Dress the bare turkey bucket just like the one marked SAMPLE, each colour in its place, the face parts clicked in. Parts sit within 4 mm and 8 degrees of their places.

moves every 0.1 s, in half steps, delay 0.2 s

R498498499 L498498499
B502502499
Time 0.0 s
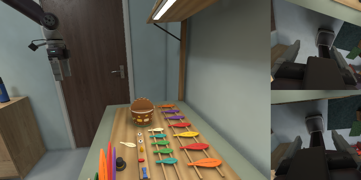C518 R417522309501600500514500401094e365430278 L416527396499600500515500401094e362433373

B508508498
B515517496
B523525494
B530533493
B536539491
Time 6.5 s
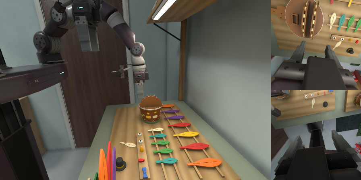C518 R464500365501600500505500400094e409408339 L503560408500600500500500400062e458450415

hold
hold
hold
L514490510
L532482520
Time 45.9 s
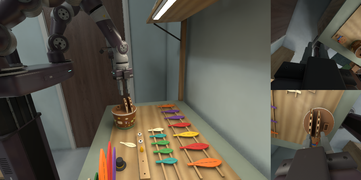C518 R485556409501600501418501443030e447444388 L456535506500600500543500410024e423424476

R526542401498464500500
R525552405498468500500
R525558407500472500500
R526560410500476498500
R528560410499478498500
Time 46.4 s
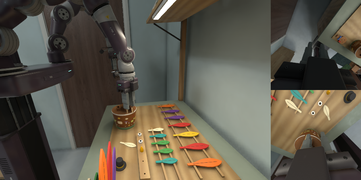C518 R491566383499600500442500419030e456447374 L456535506500600500543500410024e423424476

R528560410499480498500
R530560413499480498500
R529560414500478500500
R522556435500480500500
R511548464499482498500
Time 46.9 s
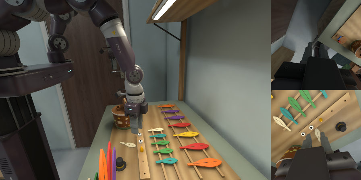C518 R499582360499600500459500409030e465462359 L456535506500600500543500410024e423424476

R504530484499488498500
hold
hold
hold
R500510500
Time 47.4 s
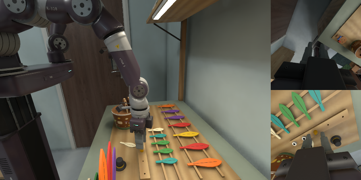C518 R502591353499600500469500405030e469472353 L456535506500600500543500410024e423424476

R502522500499500498500
R502528500
R500526500
R498518500
R499510498
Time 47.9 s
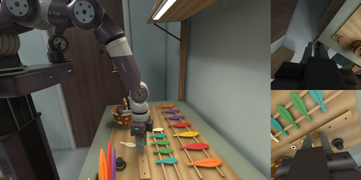C518 R502595354500600499469500405030e469475354 L456535506500600500543500410024e423424476

hold
hold
R498500500500500500470
hold
hold
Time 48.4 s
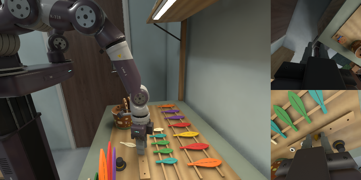C518 R502598353501600499469500405030e470478354 L456535506500600500543500410024e423424476

hold
R496494499
R495476505
R490458514500502500500
R476444539502500500500
R462436565500496500500
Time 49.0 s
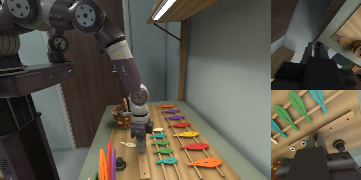C518 R502596354501600499469500405013e469477354 L456535506500600500543500410024e423424476

R452436579500492502500
R453436581501490502500
R453438581501488502500
R453438581501488502500
R451438581501490502500
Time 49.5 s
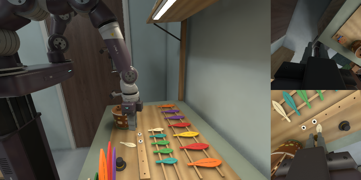C518 R493580371501600499473500404013e463459366 L456535506500600500543500410024e423424476

R451438583500490502500
R452440585500492500500
R456444588502494500500
R461456593501498502500
R464476598501504502500
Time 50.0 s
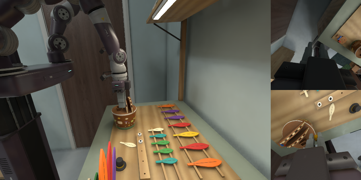C518 R481564393501600499482499402013e451445380 L456535506500600500543500410024e423424476

R474510599502508500500
R483542597502510500500
R489564588502510500500
R492574583502508500500
R493578579502506499500
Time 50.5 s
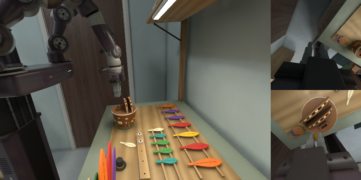C518 R474562419501600499479499402013e443447395 L456535506500600500543500410024e423424476

R492582576502506499500
R490584574
R490580567504504499500
R492566550505506497500
R495552530503506497500
